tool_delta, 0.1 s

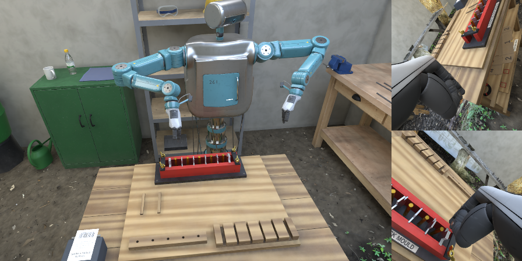R -99 659 916, 0 100 0, 8 0 -100, 0, tips 23 46 82, 17 50 125, 6 43 76. L 437 689 1091, 0 100 1, 53 0 85, 0, tips 21 -44 80, 18 -48 125, 6 -43 74. Base. Camera 1716, -2 56 83, 100 3 0

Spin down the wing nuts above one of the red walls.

R489508507498502500500t498498499i500498499m500500499 L504483502501500498500t500500500i500500500m500500500 B500500500
